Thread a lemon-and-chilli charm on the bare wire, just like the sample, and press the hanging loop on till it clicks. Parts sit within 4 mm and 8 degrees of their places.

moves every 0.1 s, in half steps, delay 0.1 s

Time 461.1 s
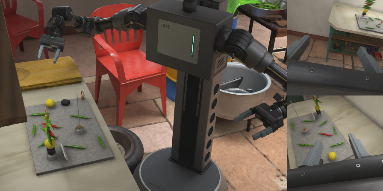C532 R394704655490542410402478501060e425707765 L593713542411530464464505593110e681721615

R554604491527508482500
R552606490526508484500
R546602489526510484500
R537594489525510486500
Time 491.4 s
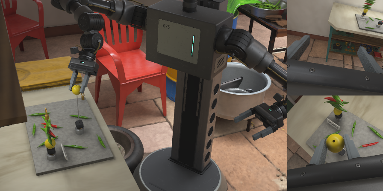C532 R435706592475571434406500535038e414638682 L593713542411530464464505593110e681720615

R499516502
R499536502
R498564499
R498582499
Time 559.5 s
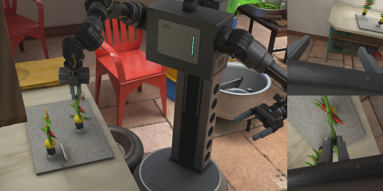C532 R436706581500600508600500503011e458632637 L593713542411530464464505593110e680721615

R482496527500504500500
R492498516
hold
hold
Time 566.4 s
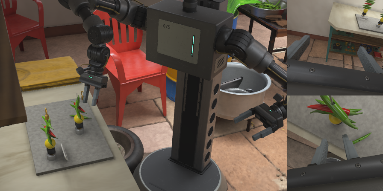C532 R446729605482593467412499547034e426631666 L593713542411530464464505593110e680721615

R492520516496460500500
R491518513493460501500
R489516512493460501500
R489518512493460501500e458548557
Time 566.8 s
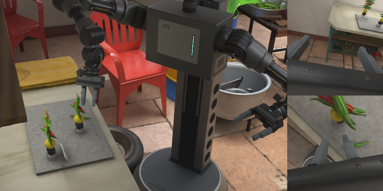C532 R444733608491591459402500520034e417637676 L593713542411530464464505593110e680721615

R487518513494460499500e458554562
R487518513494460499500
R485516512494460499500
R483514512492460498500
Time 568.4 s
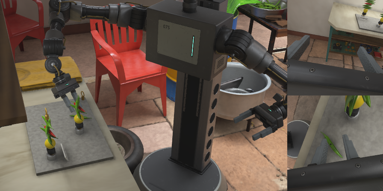C532 R430744617549579463440500420034e404661702 L593713542411530464464505593110e681721615

R494506508495476493500
hold
hold
hold
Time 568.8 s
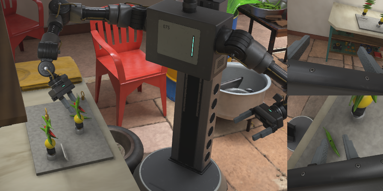C532 R429745618557576468452500412034e404662698 L593713542411530464464505593110e681721615

hold
R502506505498486495500
R505510512495472488500
R508512515494468486500
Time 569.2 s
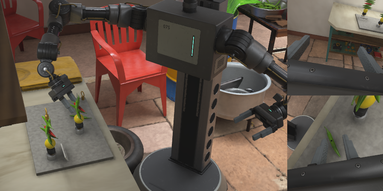C532 R429746619561574471457500410034e404662697 L593713542411530464464505593110e681721615

R510510512496472487500
R511510510497480487500
R509506504498486490500
hold
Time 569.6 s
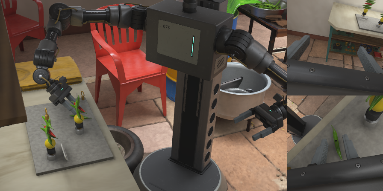C532 R431748622572567481474500404034e405664690 L593713542411530464464505593110e681721615

R502500501
hold
hold
hold
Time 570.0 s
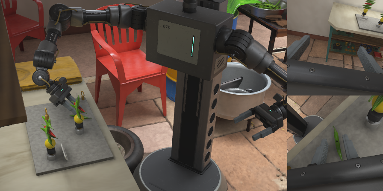C532 R432748622573566482476500403034e406665689 L593713542411530464464505593110e681721615

R505510498
R511520496
R513526497
R511524496
R508520497
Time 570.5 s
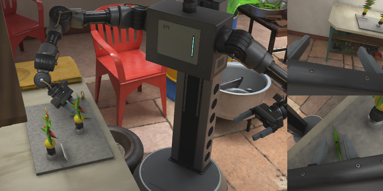C532 R433752621573566482476500403034e406667688 L593713542411530464464505593110e681721615

R505514498498500499486
R503510499
R502506501
hold
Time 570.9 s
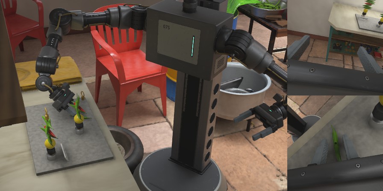C532 R435755621573566482476500403034e406670687 L593713542411530464464505593110e681721615

hold
hold
R500500500500500500484
hold
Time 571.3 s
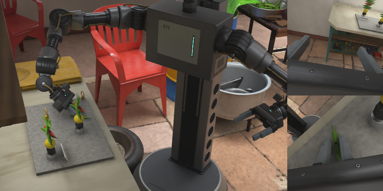C532 R435755621573566481476500403020e406670687 L593713542411530464464505593110e681721615

hold
hold
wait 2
R501478498500508500500
R500454496500516500500
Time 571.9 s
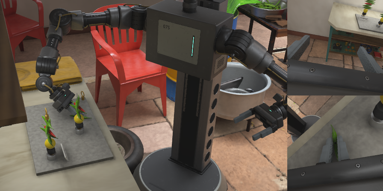C532 R435755621573566481475500403011e406670687 L593713542411530464464505593110e681721615

R500426491500526500500
R501410489500532500500
R503400486500536500500
R504398484500536500500
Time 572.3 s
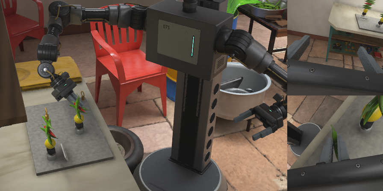C532 R435740619568566468457500410011e404665699 L593713542411530464464505593110e681721615

R502396479500538500500
R499400475500538500500e502466546
R498408468501536498500e502464532
R499416462498536499500
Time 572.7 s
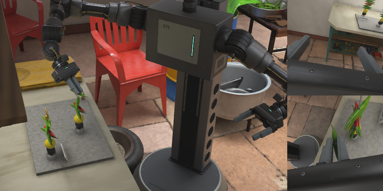C532 R435721615558566453437500422011e403658711 L593713542411530464464505593110e680721615

R498434459498534499500
R499446462500530500500
R501462467500524500500
R501474471500520500500
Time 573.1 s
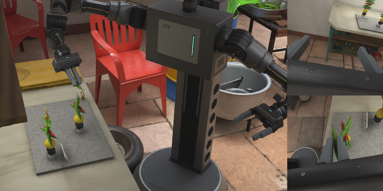C532 R435706606544566439419500441011e404653713 L593713542411530464464505593110e680721615

R502486479500516500500
R501494485500512500500
R502498492
hold
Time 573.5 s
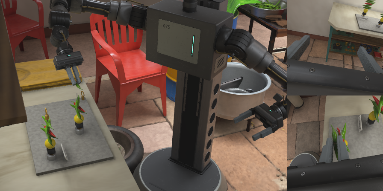C532 R435703602538566435414500449011e404651711 L593713542411530464464505593110e680721615

hold
hold
R501500494
R501500485
R504502475
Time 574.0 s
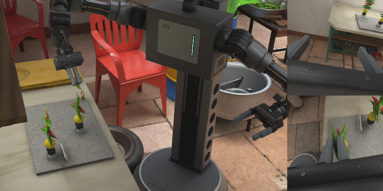C532 R435703602538566435413500450011e404651710 L593713542411530464464505593110e680721615

R506502470
R505504467
R504504470
R505504478
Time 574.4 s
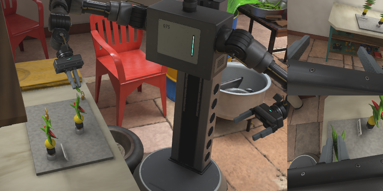C532 R436704596538566435414500450011e405651704 L593713542411530464464505593110e680721615

R503504486
R501506494
R499508497
R500512500
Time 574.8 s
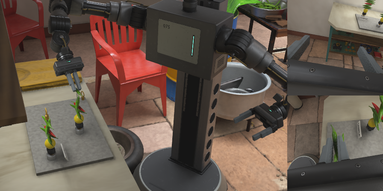C532 R437705592538566435414500450011e405652701 L593713542411530464464505593110e680721615

R499516502
R499526502
R499536502
R500536500
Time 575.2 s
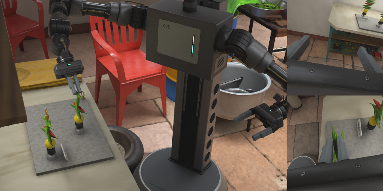C532 R437709592538566435413500450011e405653700 L593713542411530464464505593110e680721615

R500530500500500500513
R500518500e500504496
Re501496498
hold
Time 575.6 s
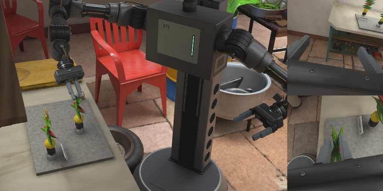C532 R437715592538566435414500450024e404656700 L593713542411530464464505593110e680721615

hold
hold
R490488520
R479478541500502500500
R469478570
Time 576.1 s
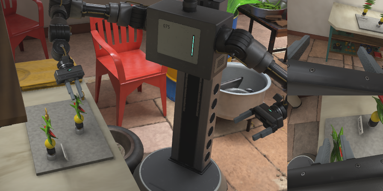C532 R436714593538566435414500450024e404656701 L593713542411530464464505593110e680721615

R467488588502502501512
R468504603502502501500
R476520606502502501500
R485532606502502501500
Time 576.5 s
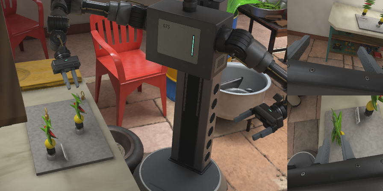C532 R431711607536567435413500451025e403656719 L593713542411530464464505593110e680721615

R489538606
R493540606502502501500
R497542608
R501544606503502499500
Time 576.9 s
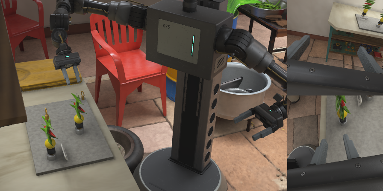C532 R427717629535567435412500453036e406663740 L593713542411530464464505593110e680721615

R502550604504502500500
R502560593504502502500
R506570581502502501500
R506574564502502501500
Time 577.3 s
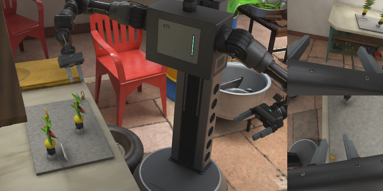C532 R428729653533569435411500455036e414671759 L593713542411530464464505593110e680721615

R507570544502502501500
R507556521502502501500
R504542509
R504522502
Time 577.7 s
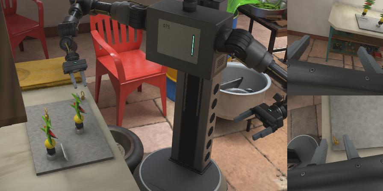C532 R429743663532569435410500456036e418674766 L593713542411530464464505593110e680721615

R502508501
hold
hold
R504514493
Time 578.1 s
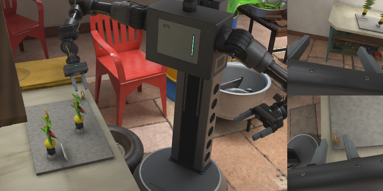C532 R430746663532569435410500456036e418674766 L593713542411530464464505593110e680721615

R506528487
R507536486
R505532487
R505528489
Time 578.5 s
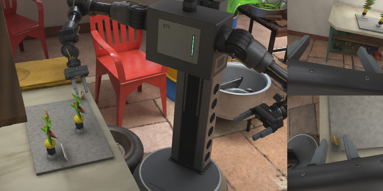C532 R430750661532570435410500456036e416675762 L593713542411530464464505593110e680721615

R504520491500500500486
R504514496
R501508498
hold
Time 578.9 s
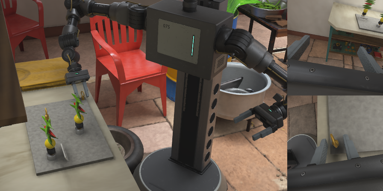C532 R431755659532570436410500456036e414675759 L593713542411530464464505593110e680721615

R500500500
R501500498500500500478
hold
hold
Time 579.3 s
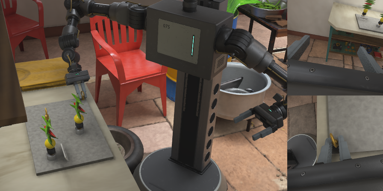C532 R431755659532570436410500456013e413675758 L593713542411530464464505593110e680721615

hold
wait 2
R501478494500502500500
R501454485500506500500
R504432466500510500500
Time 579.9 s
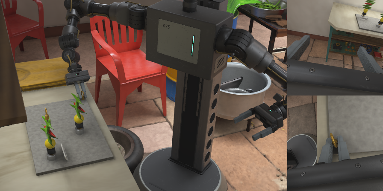C532 R432754658531569435410500456013e413675759 L593713542411530464464505593110e680721615

R505420449500510500500
R506416436500510500500
R506416427500512500500
R506420422500512500500
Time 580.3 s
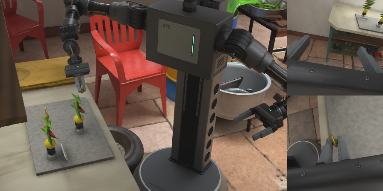C532 R432739649527570433407500463013e412672756 L593713542411530464464505593110e680721615

R507422419500512500500e472458426
R508424417500512500500
R507426414500512500500
R510430413500512500500
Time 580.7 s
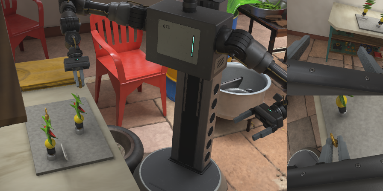C532 R433723633521570431404500471013e406665741 L593713542411530464464505593110e681721615

R509436415500512500500
R509442420499510502500
R508452426499510502500
R506464436500508500500
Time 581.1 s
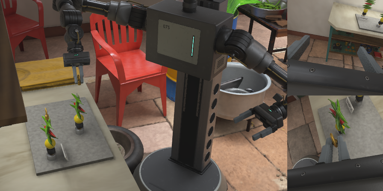C532 R435711618516570430402500478013e404655722 L593713542411530464464505593110e681721615

R505472445498506499500
R505484458498506499500
R505492469
R502496483e504488479
